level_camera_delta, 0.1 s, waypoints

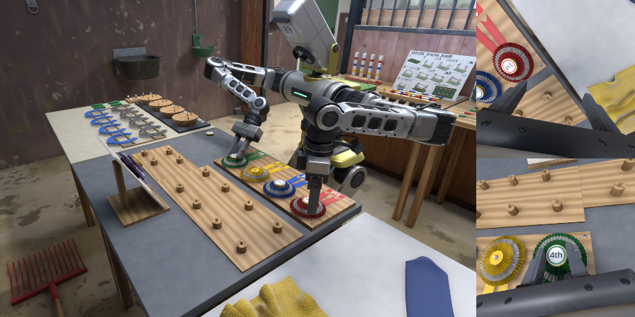R -11 484 991, -47 72 -51, -73 0 68, 34. L 179 406 594, -1 100 -1, -21 -1 -98, 95. Base. Camera 537, 0 45 89, 100 0 0

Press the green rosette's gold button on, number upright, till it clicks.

R500520500504502496466 L498501499500500500500 B500500500
